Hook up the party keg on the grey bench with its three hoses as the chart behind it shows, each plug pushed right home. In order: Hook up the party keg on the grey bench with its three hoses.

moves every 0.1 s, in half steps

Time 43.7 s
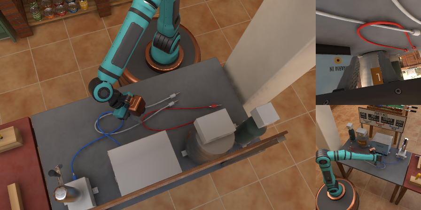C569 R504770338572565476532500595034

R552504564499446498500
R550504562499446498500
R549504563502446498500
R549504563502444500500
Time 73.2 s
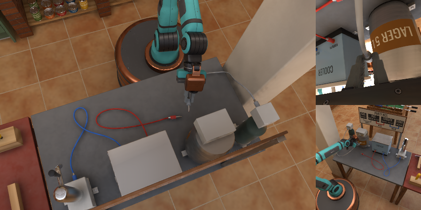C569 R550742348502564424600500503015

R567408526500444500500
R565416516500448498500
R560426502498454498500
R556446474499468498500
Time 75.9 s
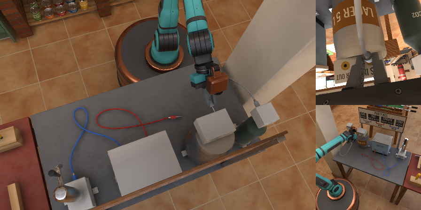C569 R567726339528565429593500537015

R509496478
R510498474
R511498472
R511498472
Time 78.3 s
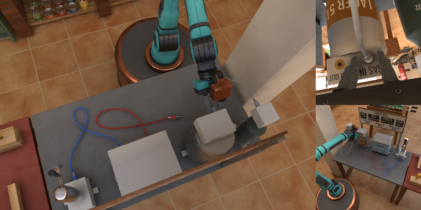C569 R570726333529564429593500537034

R478456549500498500500
R466450568500492500500
R456458577500484500500
R449490572500472500500
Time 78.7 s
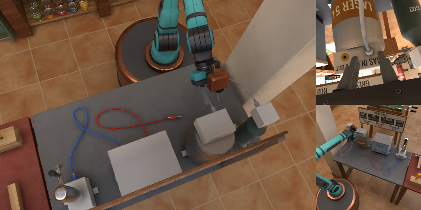C569 R566720340531564430592500540034

R443518562500460500500
R441540556500450500500
R436552552500446500500
R437558548500444500500
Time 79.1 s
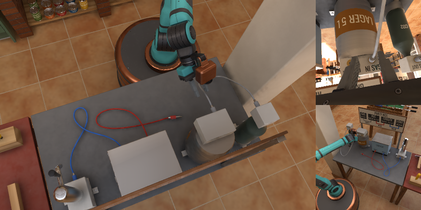C569 R558724349545565438581500559034

R436560545498442499500
R440566538498442499500
R441570529499442499500
R445576519500442500500
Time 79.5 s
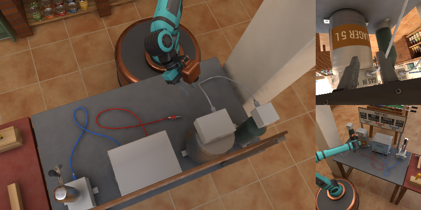C569 R549734355561564453561501579034

R449582509500442500500
R452588496503442501500
R455592486503442501500
R460596475503442501500
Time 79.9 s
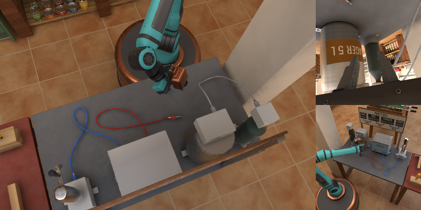C569 R542744356571564470539501592034

R462600467502442499500
R463604461502444499500
R466606456502444500500
R465606456500444500500
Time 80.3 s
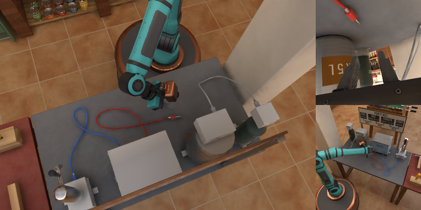C569 R536761350577564494507500600034

R469600458500444500500
R476574468500458500500
hold
hold
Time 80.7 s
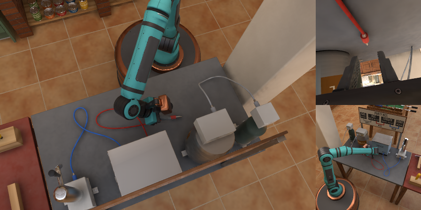C569 R532774344576564513483500599034

hold
hold
hold
R524524504500508502500
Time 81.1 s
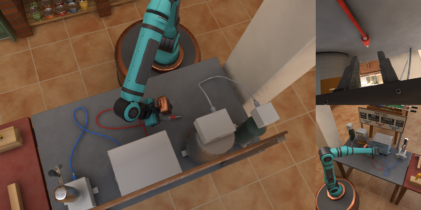C569 R531775344576564514482500598034

R543546508500514502500
R547556509500514502500
R535550508
R520542505
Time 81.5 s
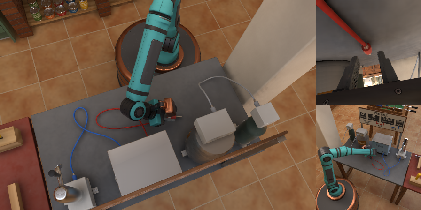C569 R537782344576565510487500599034

R508536503500502500500
R504526502
hold
hold
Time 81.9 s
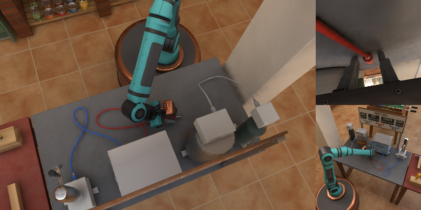C569 R538787344576565509488500599034

hold
R500498502500500500466
hold
hold
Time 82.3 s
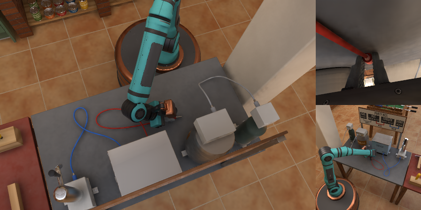C569 R538787344576565509488500599016

hold
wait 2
R504464502500508500500
R508430503500516500500
R512398503500526500500
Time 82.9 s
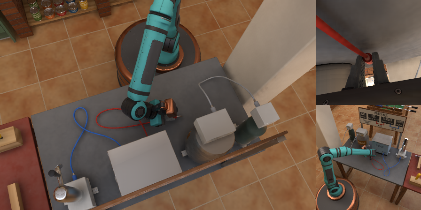C569 R539782344576565506492499600015

R514384505498534500500
R516378505498542500500
R516372504498548500500
R518370505498554500500
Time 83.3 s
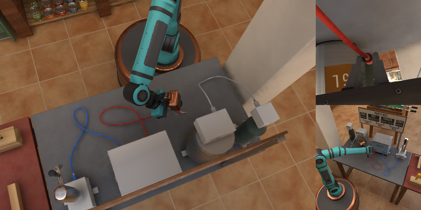C569 R541765345575565490513500599015

R519368504498556498500
R519374507498558498500
R518382506498558499500
R517396507497558499500
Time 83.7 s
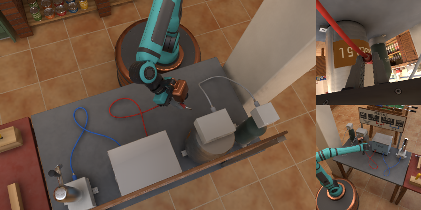C569 R543747345570565469541500591015

R517410506497558499500
R516424505497556499500
R514434508499556498500
R513446508500556500500
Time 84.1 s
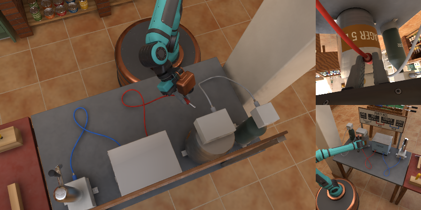C569 R546735346558564450565500576015

R512454508498558501500
R511460506497558500500
R511464502497558500500
R512468497497554500500
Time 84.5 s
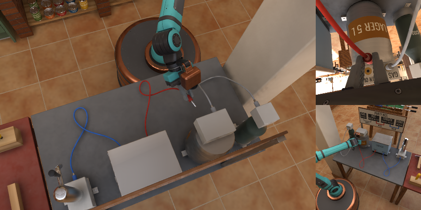C569 R548730346541564435585500553015

R515470489497548501500
R524474467497534501500
R529480447
R524488450
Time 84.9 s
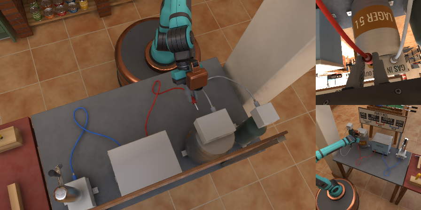C569 R551727341528564428593501537015

hold
hold
hold
hold
hold
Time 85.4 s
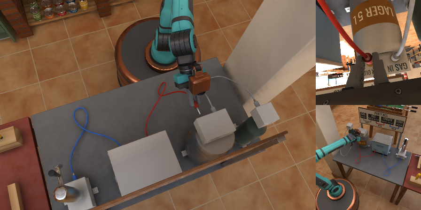C569 R552726338528564428593501537015

R502498490503502499500
R504500480
R503500475
R505500476
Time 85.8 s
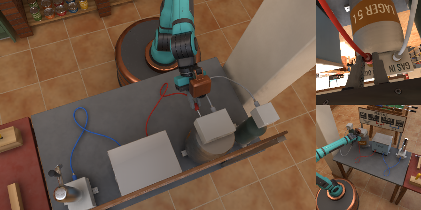C569 R553726335528564429593500536015

R505498481
R507498483
R507498481
R509498478
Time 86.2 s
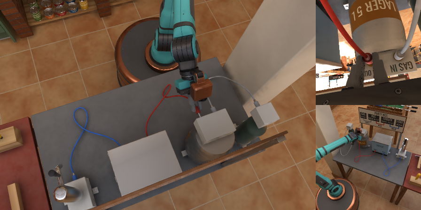C569 R554727332528564429593500536015

R510498474
R511498472
R512498470
R510498474
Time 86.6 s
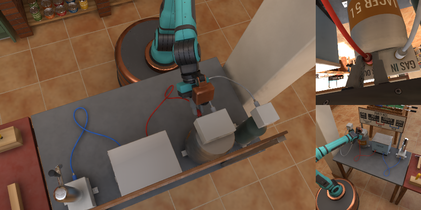C569 R555726329528565429593500536015

R510498474498502499500
R509498476
R506498483
hold
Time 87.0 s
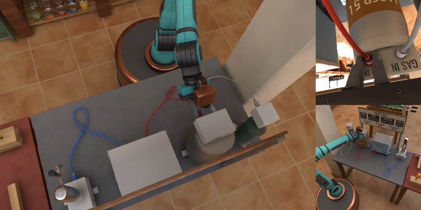C569 R556726327527565429593500536015

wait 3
R501498496
R499498504
hold
hold
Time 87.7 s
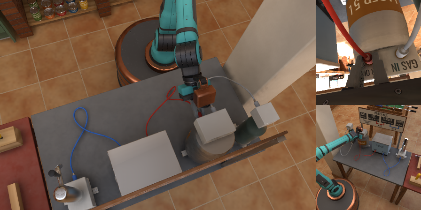C569 R556727327527565429593500536015

R499498504
hold
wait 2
R499498504500500500518
hold
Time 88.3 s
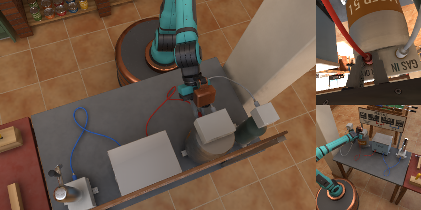C569 R556727327528564429593500536021

hold
hold
R498494506
R491478522
R484460543
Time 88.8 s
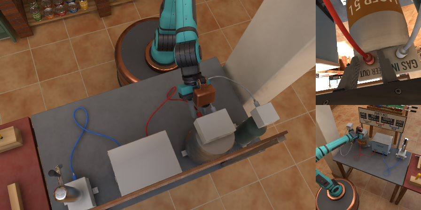C569 R555726328528564429593500536033

R478446564
R472444579498500499500
R468454595496500499500
R464468611493498497500
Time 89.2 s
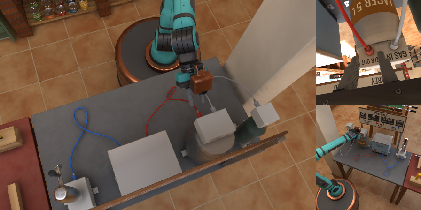C569 R552719338528564428593499536033

R462482623491498496500
R462492629488498498500
R460498630486500497500
R459502632486500497500
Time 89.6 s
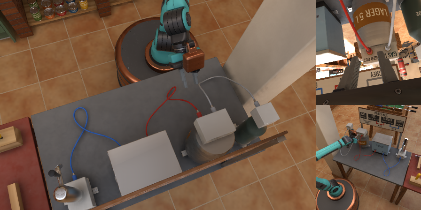C569 R546717356529559425593500536033

R459502632487500495500
R461502627489500496500
R472500594
hold
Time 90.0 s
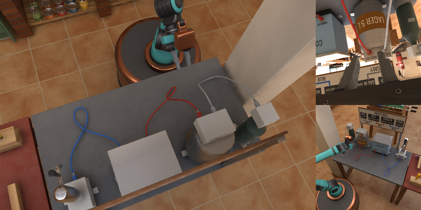C569 R540717375531553421593500537033

hold
R495500507
hold
R497500501
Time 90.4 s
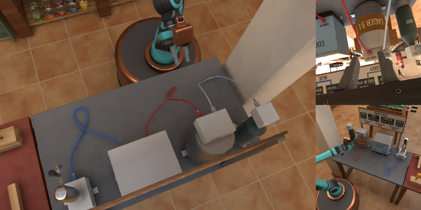C569 R540717377531553421593500536033

hold
hold
hold
hold
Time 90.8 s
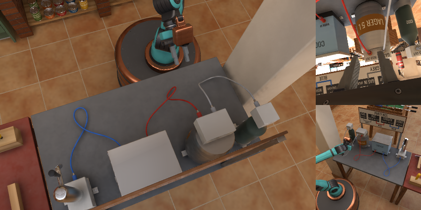C569 R540717378531553421593500536033

hold
hold
hold
hold
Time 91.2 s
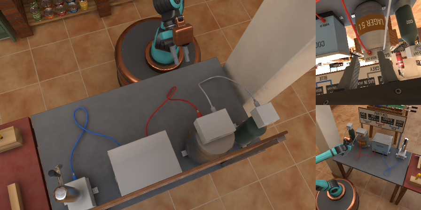C569 R540717378531553421593500536033

done
